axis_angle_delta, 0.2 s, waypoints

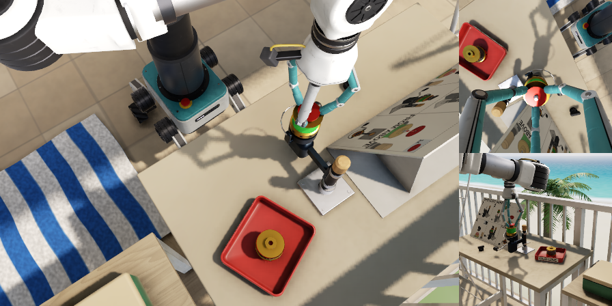R 575 -6 195, 0 0 -100, -45 89 0, 34, tips 0 -23 199, 21 12 199, -21 12 199. Camera 761 -292 796, -32 19 -93, 60 80 -4

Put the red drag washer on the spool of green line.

position: 0.0 0.0 0.0; rotation: -0.60 -0.80 0.08 0.2; gripper: 2.0; thumb: 0.0 -0.1 0.0; index: 0.0 0.0 0.1; middle: 0.0 0.0 0.1
